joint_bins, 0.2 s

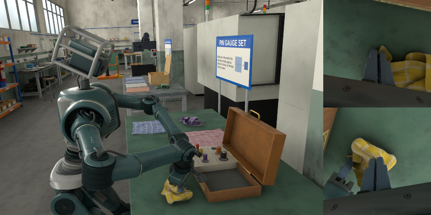R joints 60 79 -69 112 -80 74 -113, 384 -314 80, 0 36 -93, -63 -73 -28, 1. L joints 87 -24 -113 54 -80 69 -106, 416 -189 13, 2 -3 -100, -5 -100 3, 2. Torso joints 365. Base. Camera 213 -1155 634, 13 96 -26, 99 -14 -5

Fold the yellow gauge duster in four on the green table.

130 128 129 131 125 129 135 0 132 130 129 134 129 130 135 1 128 128 128 128
